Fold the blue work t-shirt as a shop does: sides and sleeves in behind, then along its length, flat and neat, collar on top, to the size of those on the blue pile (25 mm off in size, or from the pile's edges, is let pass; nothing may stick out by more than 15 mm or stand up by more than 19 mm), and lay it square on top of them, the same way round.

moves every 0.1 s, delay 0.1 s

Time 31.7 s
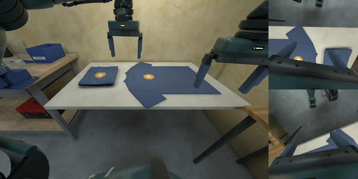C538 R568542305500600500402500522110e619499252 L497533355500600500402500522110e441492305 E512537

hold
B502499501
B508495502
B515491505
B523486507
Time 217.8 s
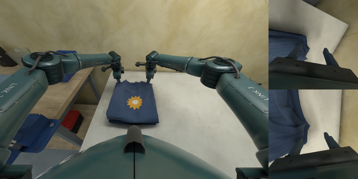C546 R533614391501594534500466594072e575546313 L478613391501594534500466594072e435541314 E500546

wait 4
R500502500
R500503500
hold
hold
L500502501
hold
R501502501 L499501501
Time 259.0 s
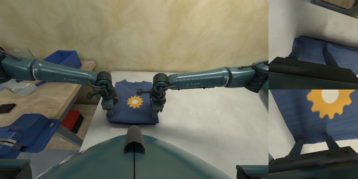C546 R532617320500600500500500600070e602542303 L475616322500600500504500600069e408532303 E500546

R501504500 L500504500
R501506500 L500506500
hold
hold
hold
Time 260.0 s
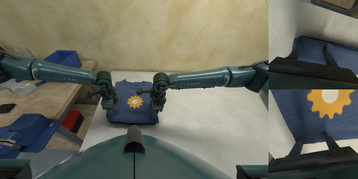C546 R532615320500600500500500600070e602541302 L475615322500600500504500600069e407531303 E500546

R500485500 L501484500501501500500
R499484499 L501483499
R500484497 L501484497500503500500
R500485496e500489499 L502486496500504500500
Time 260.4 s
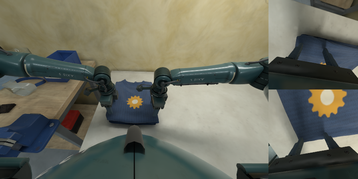C546 R532609319500600500500500600070e603538302 L475608321500600500507500600069e406528302 E500546

R499488497 L502489496500504500500e502491499
R499492497 L501492497499503500500
R500496499 L501496499
hold
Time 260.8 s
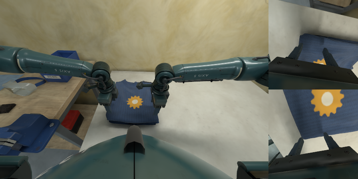C546 R532605318500600500500500600070e603535302 L476604320500600500511500599069e406525301 E500546

hold
hold
R500499510500500500497 L500499510500499500497
R500497520500500500494 L500497520500498500494
R500497524 L500496524500497500500
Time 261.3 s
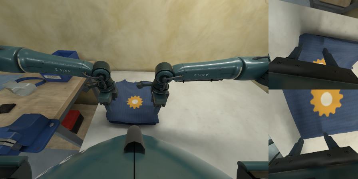C546 R532604321500600500500500600064e603534302 L476604323500600500510500600063e407525302 E500546

R500497524500500500496 L500497523500497500497
R500496523 L500497523500497500500
R500496521 L500496522501497500500
R500498514 L500497514
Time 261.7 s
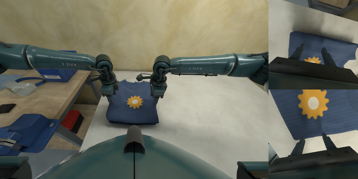C546 R532603332500600500500500600060e600534304 L476602333500600500505500600060e410526304 E500546

hold
L500500500500500500500
hold
R500500502500500500497 L500501501500500500497
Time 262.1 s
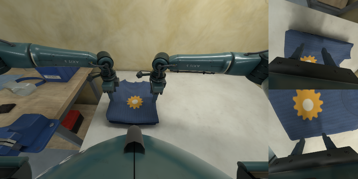C546 R532602334500600500500500600060e600535304 L476601336500600500504500600060e410526304 E500546

R500501511 L500502510500499500500
R500502519500500500497 L500502519500499500496
R500502523 L500502523500498500500
R501501524501500500497 L501502523500498500497
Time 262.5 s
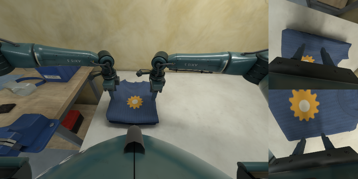C546 R533603341500600500500500600054e597535305 L476602343500600500502500600053e413528306 E500546

R500502524 L501502523
R500502522 L500502521500499500500
R500501513 L500501513
hold
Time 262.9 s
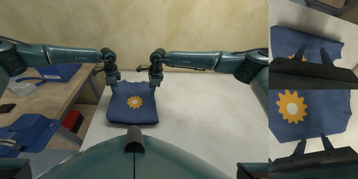C546 R533604350500600500500500600051e593537307 L477603351500600499501501600050e417529308 E500546

R500500500
hold
R500501502500500500511
R501503509 L499503499
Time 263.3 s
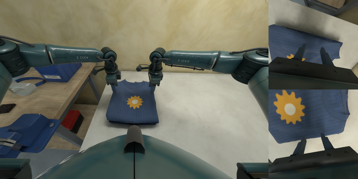C546 R533604350500600500500500600051e593537307 L477603351500600500501500600050e417529308 E500546

R502506516500500500517 L498507497500500500497
R502509518 L498511497
R502512517 L498513497
R502516514 L499516497
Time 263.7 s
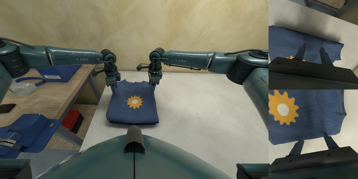C546 R534608357500600500500500600068e589539309 L476607350500600500501500600047e416531308 E500546

R501517510 L499516498
R500511505 L499510499
hold
hold
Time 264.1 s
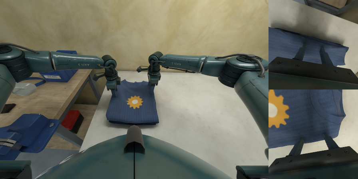C546 R534613360500600500500500600068e587542310 L475612349500600500501500600047e416534308 E500546

hold
hold
R500502501 L500503500
R500505500 L500505500
R500507500 L500507500
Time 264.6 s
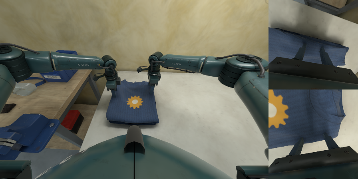C546 R534613360500600500500500600068e587543310 L475612349500600500501500600047e416534308 E500546

R500507500 L500507500
R500507500 L500507500
R500507500 L500506500
R500506500 L500506500
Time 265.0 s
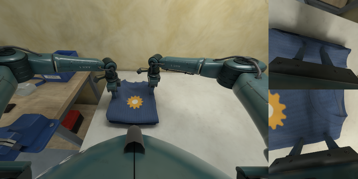C546 R534616360500600500500500600068e587544310 L475615349500600500501500600047e417536308 E500546

R500506500 L500506500
L500504500
R500503500 L500503500
hold
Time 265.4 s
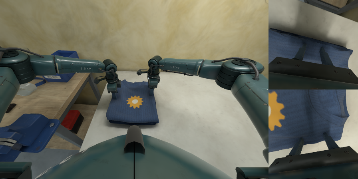C546 R534618360500600500500500600068e587545310 L475617350500600500501500600047e417536309 E500546

hold
hold
R500504500 L500504500
R500505500 L500505500
R500505500 L500505500
R500505500
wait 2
R500499500 L500499500e501495500
R500493499 L500493499500500500503
R499485497500501501500e503487500 L501485497500500500503
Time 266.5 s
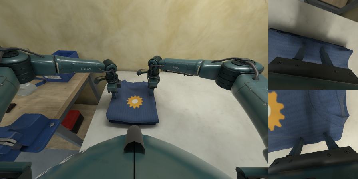C546 R534617360501600500500500600068e587544310 L475616349500600500501500600047e417534308 E500546

R497479494500502501500e505484499 L503479493500500500505
R493481487500504500500e503490499 L505481486500501500500
R490488480499506499500e504493498 L507488480500503500505
R489492478500507500500 L508492478500503500500
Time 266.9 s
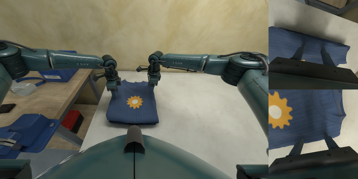C546 R532609356500600500505500600068e589539309 L477608344500600500502500600058e415530307 E500546

R489495477500508500500 L508495476500503500504
R489498477499508500500 L509497475500503500500
R489500476499508500500 L509500476500503500505
R490501476500508500500 L508501477500503500500
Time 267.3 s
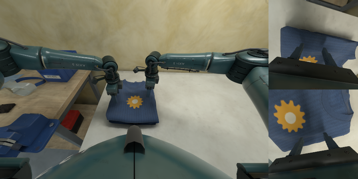C546 R527607346500600500517500599068e590537309 L480606334500600500507500600067e414528306 E500546

R491503476500507500500 L508502476499503500500
R491505477500506500500 L508504477
R491508479499504500500 L507507479500501500500
R493510486499502500500 L504510485500501500500
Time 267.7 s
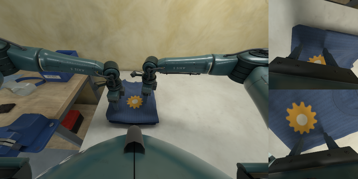C546 R522609335500600500527500596068e590537309 L484608323500600500510500599068e415528306 E500546

R496510493 L502511492
R499507498 L501508497
hold
R500500500 L500500500
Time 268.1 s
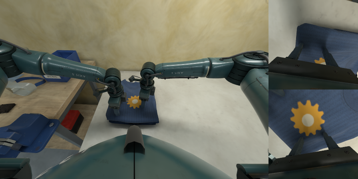C546 R521612332500600500528500596068e590539309 L485611320500600500511500599068e415529307 E500546

hold
R500500500
R500503500 L500503500
R500506500 L500506500
R500507500 L500507500
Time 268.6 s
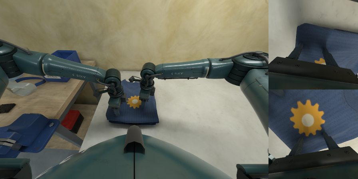C546 R521613332500600500528500596068e589540309 L485613320500600500511500599068e415530307 E500546

R500507501 L500507500
R500507500 L500507500
R500507500 L500507500
R500507500 L500507500e501500501
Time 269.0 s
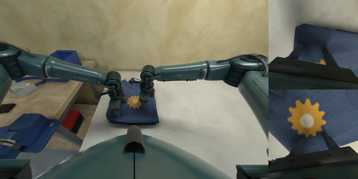C546 R521616332500600500528500596068e589541309 L485615320500600500511500599068e416532308 E500546

R500507499 L500507500
R500505499
hold
hold
hold
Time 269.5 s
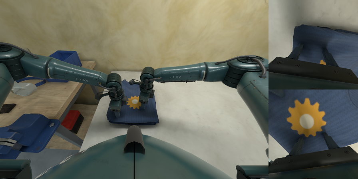C546 R521618333500600500528500596068e589542309 L485617320500600500511500599068e417532308 E500546

hold
hold
hold
hold
L499505500
L499506500
hold
L500506500
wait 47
R500500500 L499501500
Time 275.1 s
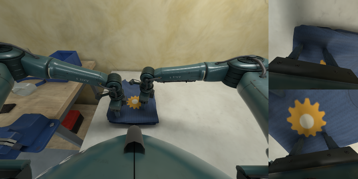C546 R521617333500600500528500596068e589542309 L485617320500600500511500599068e417532308 E500546

R500495500 L499495500
R500488499 L500487500
R501481499500500500506 L500479500501500500507
R503478500500499500500 L499476500500501500500
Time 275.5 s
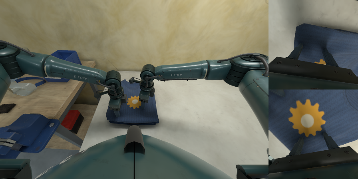C546 R521612332500600500528500596069e590539309 L485611320500600500511500599070e415529307 E500546

R504478501500498500515 L498477501500501500515
R506479500500497500500 L497478500500501500500
R508479499500496500507 L497479500500502500506
R508483499500497500500 L497484500500502500500
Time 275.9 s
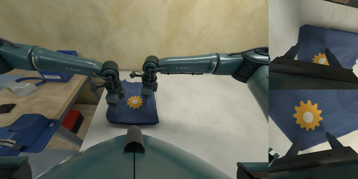C546 R524602332500600500524500597090e593535307 L483601320500600500513500599090e413524305 E500546

R505489500500497500500 L497490500
R503495500 L498495501
hold
hold
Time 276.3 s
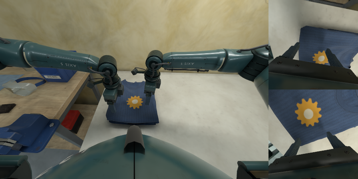C546 R525599332500600500521500598090e595533306 L483598320500600500514500599090e412523304 E500546

hold
R503496489500500500505 L497496490500504500505
R507492478500499500510 L494492480500508500510e491492493
R509489474500498500500 L493489476500510500500e489491491
R509490475500498500505 L493490476500509500505e489493491
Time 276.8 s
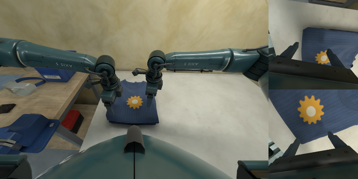C546 R527597326500600500520500598100e599531304 L481596315500600500522500598100e409521301 E500546

R509491475 L493490477500509500500e489493491
R509491476500499499500 L494491479500509500500
R505494485 L497495487499505500500
hold
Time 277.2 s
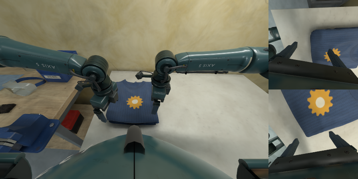C546 R531593316500600501518499598105e604529301 L478592305500600501535499594105e405518298 E500546

hold
hold
R506498497500499500500 L496497499
R512494495e513495491 L491494499
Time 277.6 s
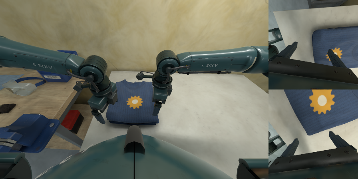C546 R531592315500600500518500598105e604529300 L478592305500600500535500594105e404518298 E500546

R518490492500498500500e518492486 L487490499
R522488490 L484488498500501500500
R525487489500498500500 L483487497
R525486489500497500503 L482487497500501500503
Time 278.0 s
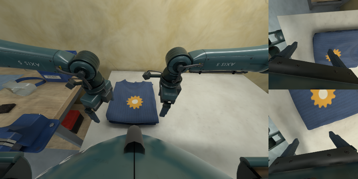C546 R540588311500600500516500599105e614526293 L471587304500600500536500593105e397517292 E500546

R525486489499497500500 L482487497
R525487489 L482487498500501501500
R524487489500498500500 L482488498
R525487489500498500500 L482487498500501500500
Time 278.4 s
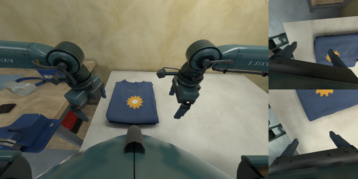C546 R551581306500600500512500599108e623526282 L463581303500600500537500593108e390517284 E500546

R525487489500498499500 L482487498
R523487489500498499500 L483488498
R519490492500498500500 L486490498
R514493494 L490493498
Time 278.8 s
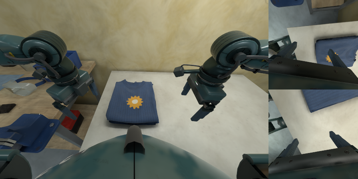C546 R561576301500600501509499600108e630528271 L456575302500600500537500593108e384519276 E500546

R507496497
L499500500
hold
L500500500
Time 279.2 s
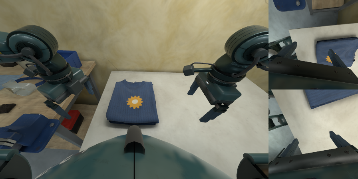C546 R564574300500600500508500600108e631528269 L454574302500600500538500593108e383519275 E500546

L500500500500501500500
hold
hold
hold
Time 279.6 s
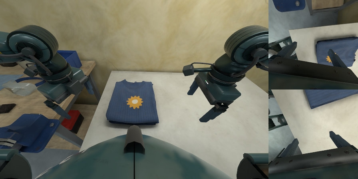C546 R564574300500600500508500600108e631528269 L454574302500600500538500592108e383519275 E500546

hold
hold
hold
hold
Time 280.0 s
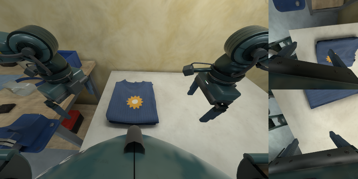C546 R564574300500600500508500600108e631528269 L454574302500600500538500592108e383519275 E500546

hold
hold
hold
hold
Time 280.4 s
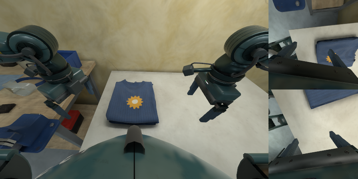C546 R564574300500600500508500600108e631528269 L454574302500600500538500592108e383519275 E500546

done
